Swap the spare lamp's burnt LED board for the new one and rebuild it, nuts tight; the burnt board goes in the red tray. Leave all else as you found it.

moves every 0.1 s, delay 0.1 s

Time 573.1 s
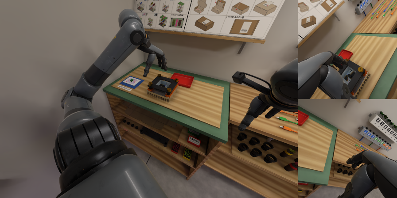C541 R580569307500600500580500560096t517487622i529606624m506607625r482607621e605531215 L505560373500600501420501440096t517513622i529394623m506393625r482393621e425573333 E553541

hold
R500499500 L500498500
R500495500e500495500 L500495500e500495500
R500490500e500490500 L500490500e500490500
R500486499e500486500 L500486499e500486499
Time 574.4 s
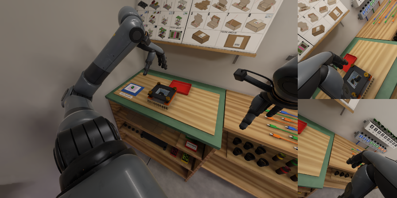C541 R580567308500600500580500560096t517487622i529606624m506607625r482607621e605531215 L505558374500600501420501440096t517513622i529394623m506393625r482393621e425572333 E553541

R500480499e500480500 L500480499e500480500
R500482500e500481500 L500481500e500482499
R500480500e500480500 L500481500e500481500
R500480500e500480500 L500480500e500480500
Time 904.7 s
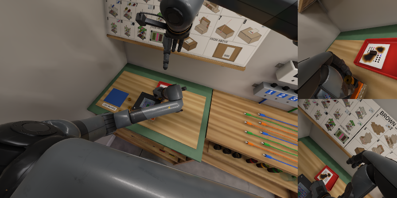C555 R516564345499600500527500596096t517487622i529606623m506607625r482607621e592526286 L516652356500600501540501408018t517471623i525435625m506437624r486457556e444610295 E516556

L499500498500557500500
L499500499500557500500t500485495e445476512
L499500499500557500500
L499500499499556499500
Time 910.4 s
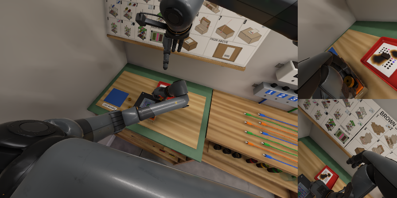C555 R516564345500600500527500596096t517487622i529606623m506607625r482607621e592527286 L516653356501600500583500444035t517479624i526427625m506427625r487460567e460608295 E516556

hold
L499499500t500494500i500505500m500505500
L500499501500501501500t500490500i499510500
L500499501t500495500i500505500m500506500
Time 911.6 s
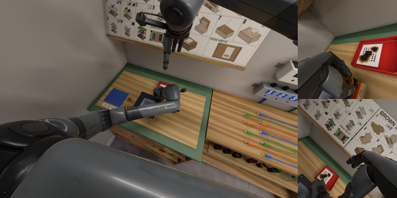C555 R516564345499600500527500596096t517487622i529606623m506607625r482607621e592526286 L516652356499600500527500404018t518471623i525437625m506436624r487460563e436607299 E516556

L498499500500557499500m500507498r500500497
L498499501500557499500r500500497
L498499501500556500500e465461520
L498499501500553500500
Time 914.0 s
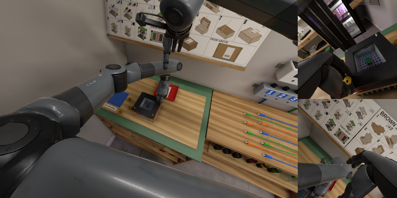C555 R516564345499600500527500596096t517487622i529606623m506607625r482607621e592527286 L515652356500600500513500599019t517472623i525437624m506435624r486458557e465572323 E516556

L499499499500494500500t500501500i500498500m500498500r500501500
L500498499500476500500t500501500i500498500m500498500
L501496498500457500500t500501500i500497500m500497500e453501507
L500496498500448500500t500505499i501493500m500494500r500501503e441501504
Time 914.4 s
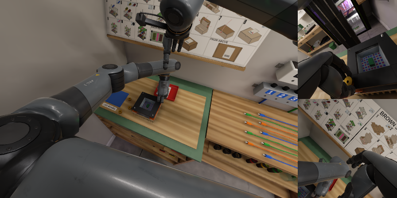C555 R516564345499600500527500596096t517487622i529606623m506607625r482607621e592527286 L515651356499600501487499599024t516475624i525435624m506433625r487458557e454573325 E516556

L500497498500445500500t501506499r500501505e438502498
L501499497500445499500t500504500r500501505
L502500497500447499500t500501500i500498500r500500506e447497491
L502501499500450500500
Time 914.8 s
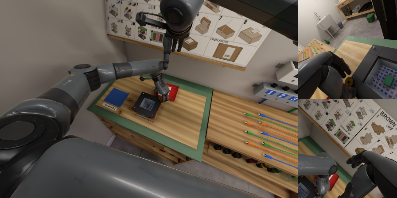C555 R516564345500600500527500596096t517487622i529606623m506607625r482607621e592526286 L516650356499600501419498558035t517480623i526429624m506428625r487460562e430572323 E516556

L502501500500454500500t500499500r500500503
L501501500501459499500
L500501501501463499500r500500501
L500500501500464499500
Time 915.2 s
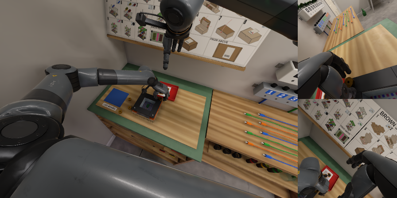C555 R516564345499600500527500596096t517487622i529606623m506607625r482607621e592527286 L516651356498600500400498495035t517479623i526428624m506428625r487460566e418571319 E516556

L501500501500463499500
L500500502501457499500
L500500501502452499500
L500500500502448500500
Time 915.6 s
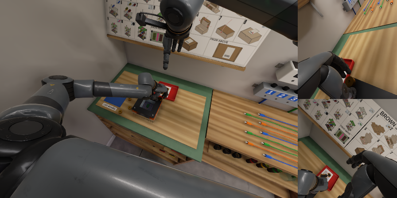C555 R516564345499600500527500596096t517487622i529606623m506607625r482607621e592527286 L516651357499600499421499439035t517479623i526428624m506428625r487460566e415585310 E516556

L500500500501446500500
L500501500501445500500
L500502499501445501500
L500502498501445501500e550524490
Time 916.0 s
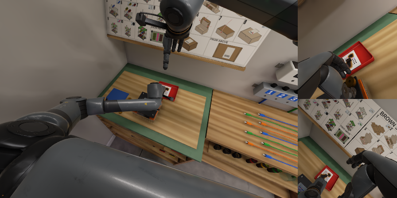C555 R516564345500600500527500596096t517487622i529606623m506607625r482607621e592527286 L516651357501600499490499400035t517479623i526428624m506428625r487460566e430602303 E516556

L499502497501447501500
L499502498500454501500
L499503499500460501500
L500501502500467501500
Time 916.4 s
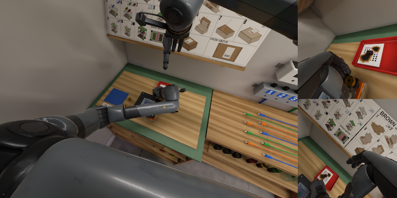C555 R516564345500600500527500596096t517487622i529606623m506607625r482607621e592526286 L515652356501600500560500420035t517479623i526428624m506428625r487460566e450607298 E516556

L502499503500474501500e530496500
L502499502500486501500
hold
hold
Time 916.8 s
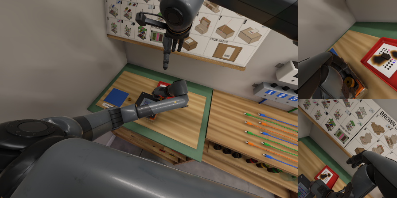C555 R516564345500600500527500596096t517487622i529606623m506607625r482607621e592526286 L516652357500600500582501443035t517479623i526428624m506428625r487460566e458606298 E516556

L499500499500500500500
Lt500498500i500502500m500503500
Lt500492500i499508500m500508500
L501501500500501500500t500499500i500501500m500501500
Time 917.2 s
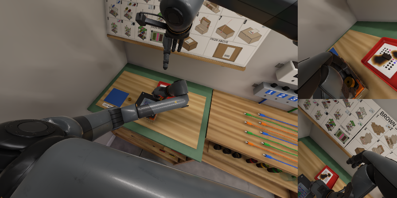C555 R516564345500600500527500596096t517487622i529606623m506607625r482607621e592526286 L516652357500600500582501443032t517478623i526429624m506429625r487460566e458606298 E516556

L500501500500502500500t501494499i500502499m500502499r500500499
Lt501489497i500503499m500503498r500500497
L499500500500501499500t501483496i499508499m500508498
L499500500500505499500t501484496i499507499m500507498r500500497
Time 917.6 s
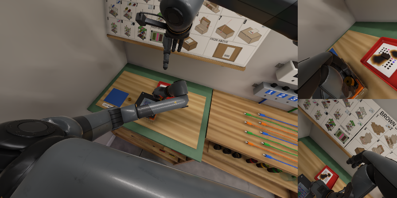C555 R516564345499600500527500596096t517487622i529606623m506607625r482607621e592526286 L516652357500600500581500441022t517473623i525434624m506434623r487459565e457607298 E516556

L498499500500524500500t501485497r500500497
L498499500500544500500i500505499m500505499r500500497
L499499500500554500500t501485496r500500497e443491510
L499500499500557500500r500500497
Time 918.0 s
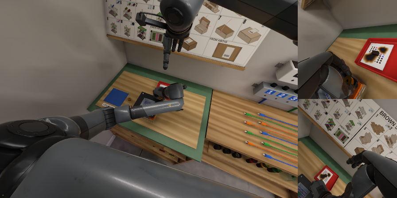C555 R516564345499600500527500596096t517487622i529606623m506607625r482607621e592526286 L516652356500600500547500412019t517471623i525436624m506436624r487459561e440606301 E516556

L499500500500557500500e444478511
L499500501500557499500m500506498r500499498
L499500501500557499500e457466514
L499499501500557499500
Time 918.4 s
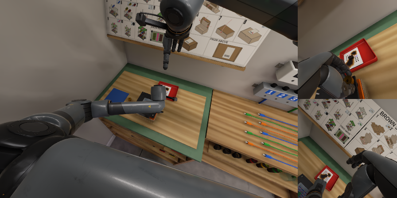C555 R516564345499600500527500596096t517487622i529606623m506607625r482607621e592527286 L516652356500600500464500407018t517471623i525436624m506436624r487459558e420594306 E516556

L499499501500554499500r500499499
L500499501500550499500
L500499500499545500500
L500499500499540500500
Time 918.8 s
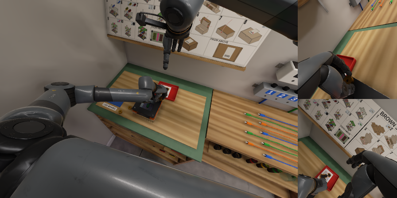C555 R516564345500600500527500596096t517487622i529606623m506607625r482607621e592526286 L516652356499600500408500460018t517471623i525436624m506436624r487458557e416575316 E516556

L501499499499537499500
L501499499500536499500
L501498498500537500500
L501497498499540500500
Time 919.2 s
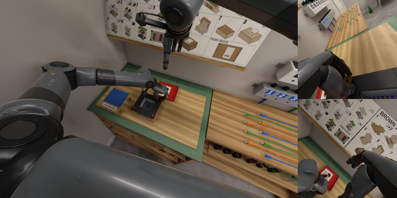C555 R516564345500600500527500596096t517487622i529606623m506607625r482607621e592526286 L516652356500600501401499515018t517471623i525436624m506436624r486458557e423569323 E516556

L501498498499547499500
L500498499499554499500
L500497499500556500500
L499498499500557500500
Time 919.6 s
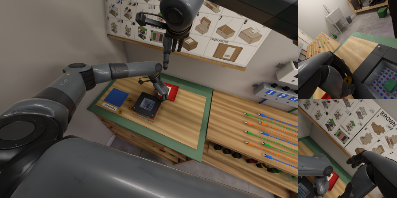C555 R516564345500600500527500596096t517487622i529606623m506607625r482607621e592526286 L516652356501600500437500577018t517471623i525436624m506436624r486458557e443573325 E516556

L499499500500557500500
L499500500500551501500e557494494
L499499499501531502500
L499499499501511501500
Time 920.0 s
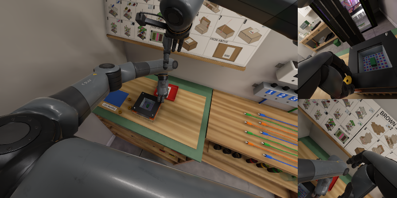C555 R516564345500600500527500596096t517487622i529606623m506607625r482607621e592526286 L515652356501600499509501600018t517471623i525436624m506436624r486458557e464571323 E516556

hold
hold
L499499499500500500500
hold
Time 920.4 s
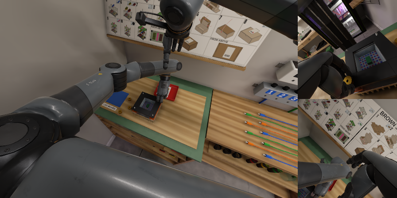C555 R516564345500600500527500596096t517487622i529606623m506607625r482607621e592526286 L516652356501600499513500599018t517471623i525436624m506436624r486458557e465571323 E516556

hold
hold
L499500499501499501500t500488497i500504499m500505498
L499500499501498502500t500496499i500501499m500502499
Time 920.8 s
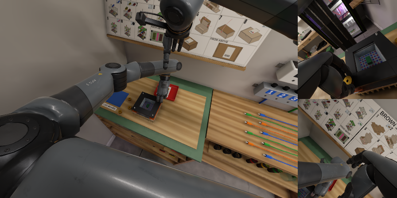C555 R516564345499600500527500596096t517487622i529606623m506607625r482607621e592526286 L516652356501600499513500599019t517471623i525436624m506436624r486458557e465571323 E516556

Lt500501500i500499500m500499500
L499500499500495501500t500501500
L499498498500475500500t500501500i500498500m500498500
L499497498501454500500t500501500i500497500m500497500
